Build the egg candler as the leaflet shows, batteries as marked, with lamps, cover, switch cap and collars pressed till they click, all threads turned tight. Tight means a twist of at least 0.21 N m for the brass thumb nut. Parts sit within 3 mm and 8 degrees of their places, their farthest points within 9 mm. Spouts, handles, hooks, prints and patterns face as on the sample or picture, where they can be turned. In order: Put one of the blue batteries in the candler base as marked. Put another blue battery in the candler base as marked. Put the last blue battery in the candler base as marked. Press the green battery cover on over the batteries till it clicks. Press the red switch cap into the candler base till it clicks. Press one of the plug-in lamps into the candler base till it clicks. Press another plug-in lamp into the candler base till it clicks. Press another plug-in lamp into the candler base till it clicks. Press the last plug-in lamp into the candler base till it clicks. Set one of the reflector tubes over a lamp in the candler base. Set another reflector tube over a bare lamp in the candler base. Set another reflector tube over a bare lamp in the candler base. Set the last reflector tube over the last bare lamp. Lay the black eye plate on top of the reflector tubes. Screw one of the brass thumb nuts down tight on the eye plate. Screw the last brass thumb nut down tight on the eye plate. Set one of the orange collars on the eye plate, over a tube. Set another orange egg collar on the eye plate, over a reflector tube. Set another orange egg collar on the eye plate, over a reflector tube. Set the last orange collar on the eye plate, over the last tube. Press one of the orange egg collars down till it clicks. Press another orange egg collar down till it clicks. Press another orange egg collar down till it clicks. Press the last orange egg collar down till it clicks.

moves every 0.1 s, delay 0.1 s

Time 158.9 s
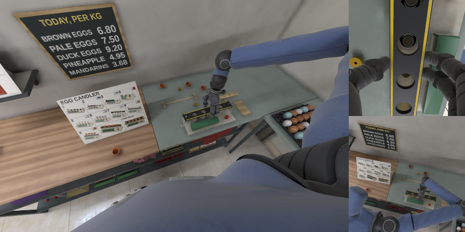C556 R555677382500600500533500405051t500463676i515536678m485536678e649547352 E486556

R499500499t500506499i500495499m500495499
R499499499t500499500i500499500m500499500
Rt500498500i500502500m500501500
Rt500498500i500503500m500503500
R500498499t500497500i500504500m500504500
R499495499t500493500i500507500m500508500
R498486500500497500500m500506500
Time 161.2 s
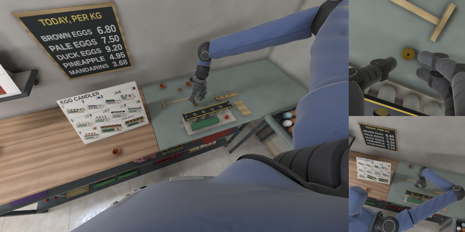C557 R538682406500600500574500567034t500471677i515528678m485528678e625541370 E486556

R499503498
hold
hold
hold
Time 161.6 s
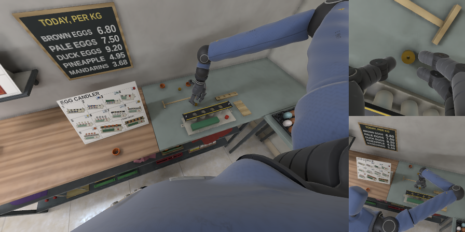C556 R538683406500600500574500568035t500471677i515528678m485528678e624542370 E486556

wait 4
R500506499
R500513499
R500515499
R499512500t500505500i500496500m500496500
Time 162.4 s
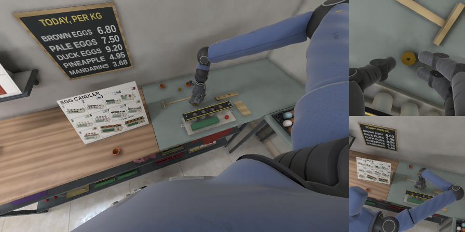C556 R538687406500600500573500568035t500471677i515528678m485528678e623544371 E486556

R499508499t500506500i500495500m500495500
R499504498i500495500m500495500
Rt500506500i500495500m500495500
Ri500495500m500495500
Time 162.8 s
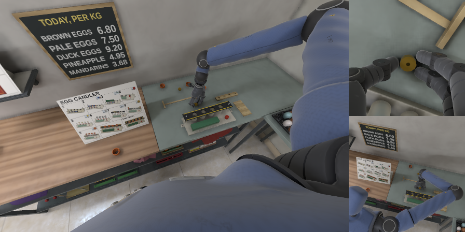C557 R538690406500600500574500568025t500476677i515523678m485523678e623546371 E486556

Rt500501500i500499500m500499500
Rt500505498i500497499m500497499
Rt500509497i500494498m500494498
Rt500512495i500491497m500491497
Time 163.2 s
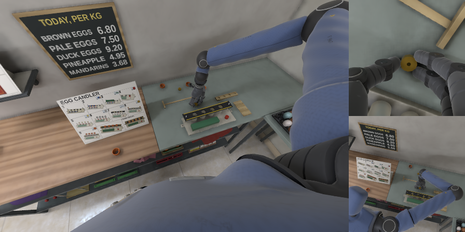C556 R538690406500600500574500568019t500480676i515521678m485521678e623546371 E486556

R499497499t500510496
R499488497t500510496i500490497m500491497
R497476495
R492464486500498500500
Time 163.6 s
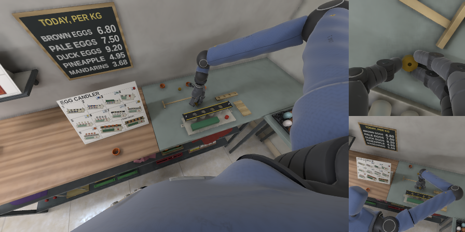C557 R538687406500600500574500568015t500482676i515520678m485519678e624544370 E486556

R486459475500496500500i500491497e505480496
R480461465500495500500e499479499
R476469458499494500500
R474476454499493500500
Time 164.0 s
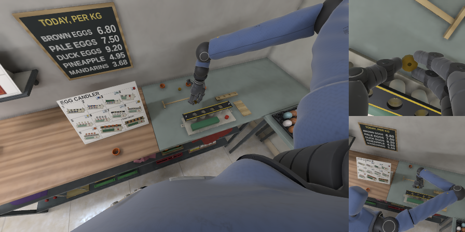C556 R531672395499600501570500572015t500482676i515520678m485519677e624536370 E486556

R473481452499493500500
R474486452499493499500
R475491455499493499500e479496511
R481500466499495500500e482500509
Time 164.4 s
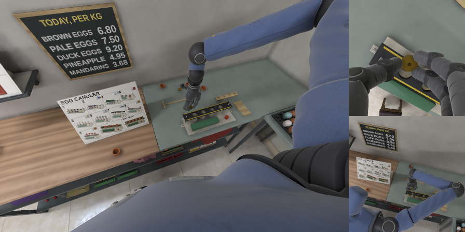C556 R521666375500600501562499579015t500482676i515520678m485519677e616533374 E486556

R488507478499497500500
R495506489
R498502496
R499499499
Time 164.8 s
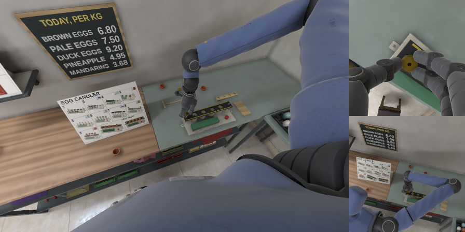C556 R517668368500600500559500581015t500482676i515520678m485519677e613534376 E486556

hold
hold
R498501499
R498504499500499500500
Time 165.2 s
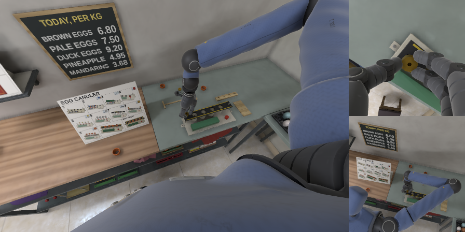C556 R516668368500600500559500581015t500482676i515520678m485519677e612535376 E486556

R499505499
R499504499
R499504498
R499504498
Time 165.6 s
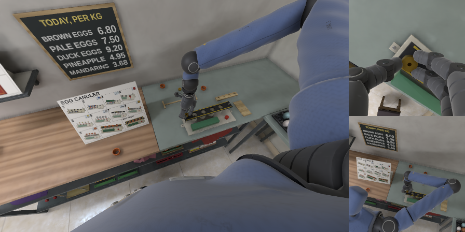C556 R516671368500600500558500581015t500482676i515520678m485519677e612537377 E486556

R499504499
R500503499
hold
hold
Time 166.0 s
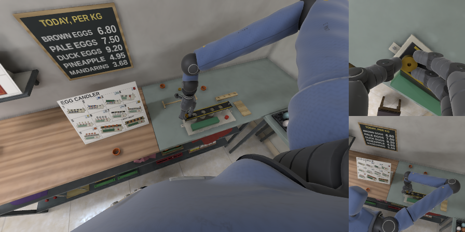C556 R516672368500600500558500581015t500481676i515519677m485518677e612538377 E486556

R499499500500510500500
R498499500500521500500t500508497m500494498
R498499500500534500500i500493497e505505498
R498499500501544500500i500493498m500495499
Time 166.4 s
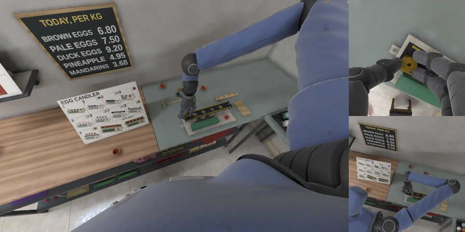C556 R516672368500600500579500562015t500481676i515519677m485518677e612538377 E486556

R498499500501549500500t500508498i500494498
R498499501500550500500t500509497i500493498m500494498e506506498
R498500501500550500500
R498500501500550500500t500506498i500494499m500495499
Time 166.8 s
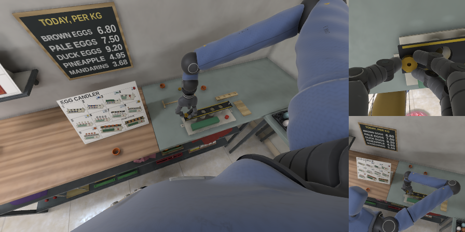C556 R516672368500600500600500495015t500481676i515519677m485519677e613541376 E486556

R499499501500550500500t500504499i500496499m500496499e507507497
R499499501500550500500m500497499
R499500500501550500500t500503499i500496499m500497499
R500500500501550500500t500502499i500497499m500498499e504506498
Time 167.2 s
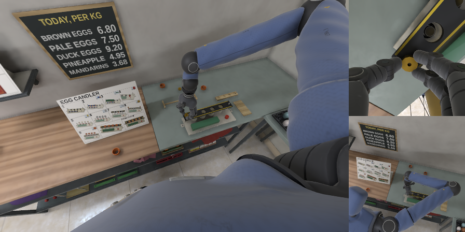C556 R516671369499600500571500429016t500481676i515520678m485520678e615543376 E486556

R500500500500550500500t500501500i500498500m500499500
R500500500500550500500
R500500499500550500500t500502499i500497499m500497499
R500499499500550500500t500501499m500497499e505507497
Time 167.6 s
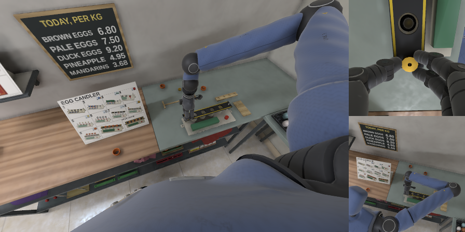C556 R517673370499600500505500400017t500481677i515520678m485520678e617547375 E486556

R500499499500550500500i500498499m500498499
R500499499501550500500e504505498
R500499498501550500500t500504499i500495499m500496499
R499499498500550500500t500508498i500493498m500493498
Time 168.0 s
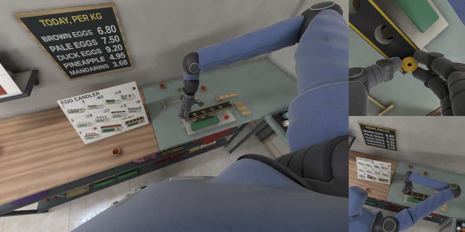C556 R517672369499600501438500422017t500481676i515520678m485520678e618549374 E486556

R499499498500550500500t500510496i500491497m500491497e504506498
R499499499500549500500m500493498
R499499498500548500500t500506498i500495499m500496499
R499499498500548500500t500505499i500496499m500497500e502504498
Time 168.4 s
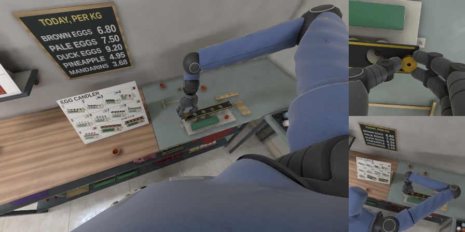C556 R518672369499600500401499483015t500481676i515519677m485518677e619551374 E486556

R499499498501547500500
R499499498501547500500t500504498i500497499m500498499
R499499498500548500500t500503499i500498500m500499500e502505498
R499499498500548500500t500502499i500499500m500500499
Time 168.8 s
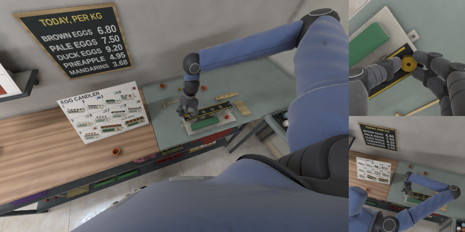C556 R518672368500600501409499542016t500480677i515519677m485518678e619552374 E486556

R498499498500548500500
R498499498500544500500i500500499m500501500e502502499
R498499499500535500500m500500501e497487502
R499499499500523500500t500505498i500498499m500498499
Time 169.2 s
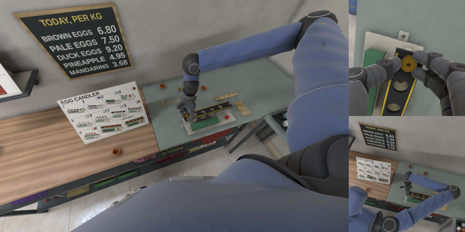C556 R517672368500600500459500591017t500480677i515519677m485520678e618550374 E486556

R499499499500511500500t500507498i500496499m500495499
Rt500510497i500494499m500494498
Rt500511496i500493498m500494498
Rt500509497i500494499m500495499
Rt500505498i500497499m500497499
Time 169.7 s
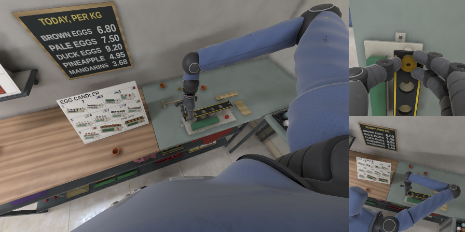C556 R517671368500600500468500595015t500480677i515518678m485518678e618549374 E486556

R499499499500498500500t500501500i500499500m500499500
R499499499500494500500t500499500i500501500m500501500e501497500
R500499499500487500500t500498500i500503500m500503500
R500499499500476500500t500496500i500504500m500505500
R500499499500464500500t500495500i500506500m500506500
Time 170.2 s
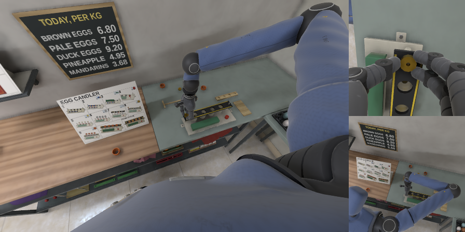C556 R517672368500600500455500589020t500478677i515520678m485519678e618549374 E486556

R500498500501456500500t500495500m500505500e500496500
R499498500501452500500i500503500
R499498500500452500500e499494500
R500499500500452500500
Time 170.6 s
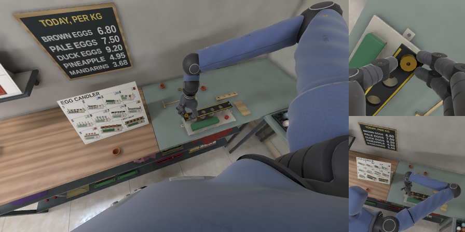C556 R517673368499600501411499545030t500473677i515525678m485525678e617547375 E486556

R499498500500452500500
R499499500500452500500e499495500
R499499500500451500500
R498498500500452500500
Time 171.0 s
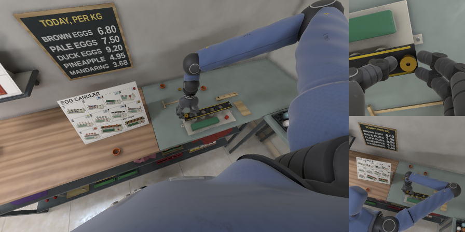C556 R517673369499600500403499476030t500472677i515525678m485525678e616545375 E486556

R499498499500452500500e501497499
R498498500500452500500
R498498500500451500500e499495500
R498498499500450500500
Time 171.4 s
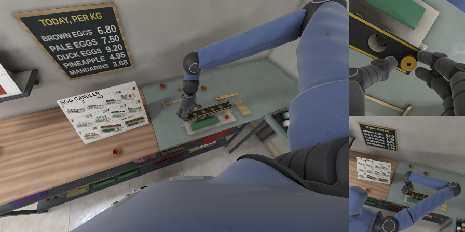C556 R517672369499600500442499419030t500472677i515525678m485525678e615542375 E486556

R498499499500450500500e497493501
R498499499501449500500
R498498499501449500500
R498499497500450500500e499497500
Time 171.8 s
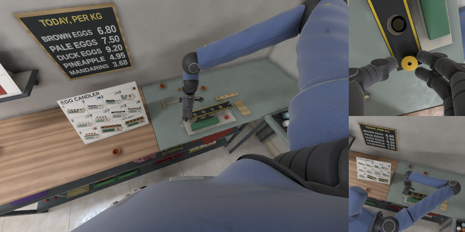C556 R517672369499600500512500401030t500472677i515525678m485525678e614540376 E486556

R498498498500450500500
R498498498500450500500e499494500
R498498498500450500500
R499499498500449500500e499493500
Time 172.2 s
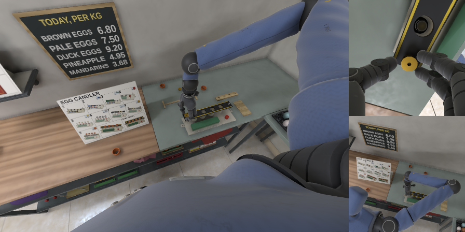C556 R516671369499600500575501434030t500472677i515525678m485525678e612537377 E486556

R499499497500449500500
R499498497500450500500
R499498497500450500500e498494500
R500498498500450500500
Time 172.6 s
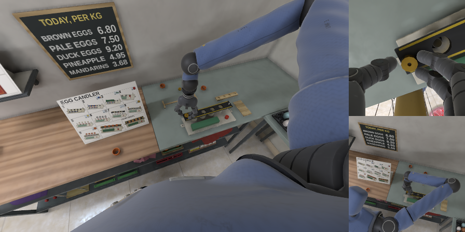C556 R516672368500600500600500503030t500472677i515525678m485525678e610534377 E486556

R500498498500450500500
R500499497500450500500e501496499
R500499497500450500500t500506499i500496500m500496500e498492500
R500498498500450500500
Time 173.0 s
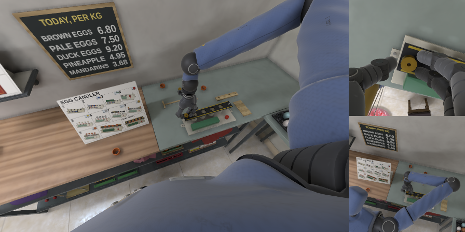C556 R516671368500600500573500569030t500473677i515525678m485525678e609531377 E486556

R501498498500454500500t500505500
R501499498500465500500t500503500i500496500m500496500e503497498
R500499498500482500500i500498500m500498500
R499499499500503500500t500506498i500495499m500495499
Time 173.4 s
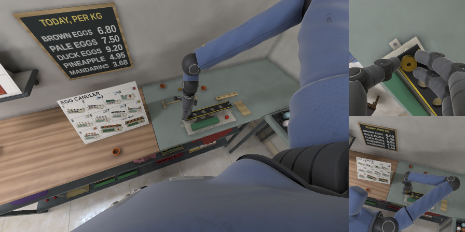C556 R517671368500600500523500597020t500478676i515521678m485521678e608529377 E486556

R498498499500522500500t500509497i500493498m500493498
R498499499500537500500e505507499
R498499500500545500500t500509496m500493497
R498499500500548500500i500494498e504507499
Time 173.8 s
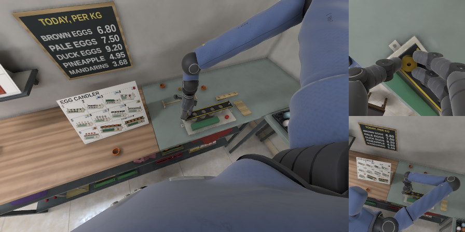C556 R516671368500600500556500583016t500481676i515519677m485519678e609531377 E486556

R498499500500549500500t500510496i500492497m500491497
R498498500501549500500m500492498
R499498500501549500500t500509497e506507498
R499498500500549500500
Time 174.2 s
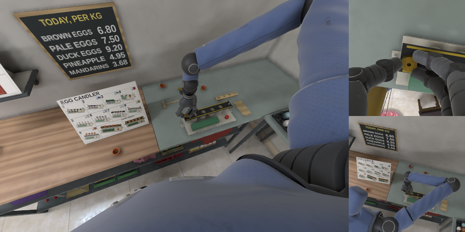C556 R516672368499600500594501535015t500481675i515518677m485519677e610533377 E486556

R499498501500550500500
R499499500500551499500e506508499
R499499500500551499500
R500498500500550500500e504505498
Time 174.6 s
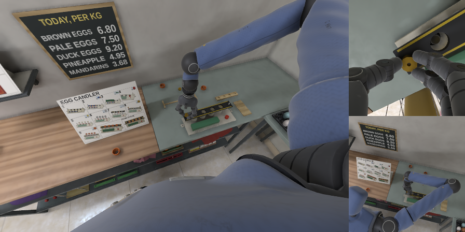C556 R516671369500600500589500455015t500481676i515518677m485519678e611537377 E486556

R500498500501551500500
R500499500501550500500
R500499499500551500500e507508497
R500498499500551500500
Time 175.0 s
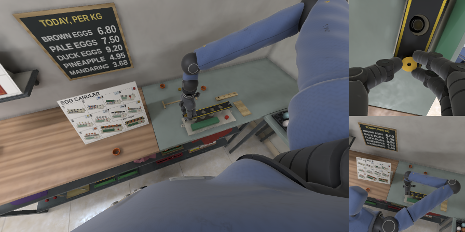C556 R517672369500600500536500407015t500481676i515518677m485519678e614540376 E486556

R500498499500550500500t500508497i500493498
R500499499500549500500e507507497
R500499498500548500500
R500498498500548499500
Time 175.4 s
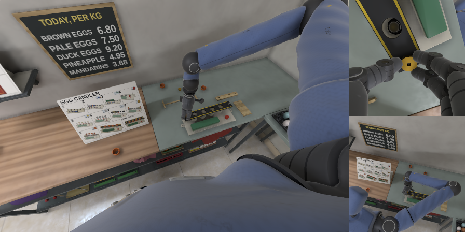C556 R517672369499600500464500407015t500481676i515519677m485519678e615542375 E486556

R500498498500548499500t500508498i500494498m500493498e505507498
R500499498501549500500t500507498i500495498m500494498
R499499498501548500500e504506498
R499499498500549500500t500505498i500496499m500496498
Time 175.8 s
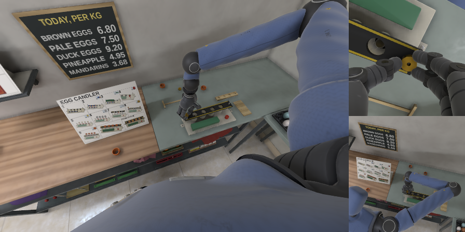C556 R518671369500600501412500452015t500481676i515518677m485518678e616544375 E486556

R499499498500549500500t500504498i500497499
R499499498500549500500t500504499i500498500m500497499
R499499498500549500500i500498499
R499499498500548500500t500507498i500496499m500495499
